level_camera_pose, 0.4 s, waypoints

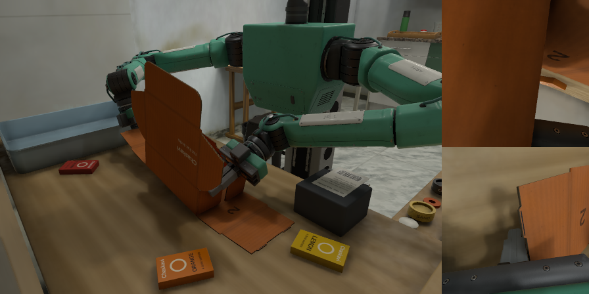R -259 387 879, 25 93 -28, 62 -38 -69, 0. L -26 359 572, -74 44 -51, 64 22 -74, 2. Base. Camera 423, -1 41 91, 100 2 0
R435597470525593472562462431000 L494590393426544449564522426002 B500500500

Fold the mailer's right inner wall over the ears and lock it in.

R442595462533587464558451434000 L491591395432546442565502424000
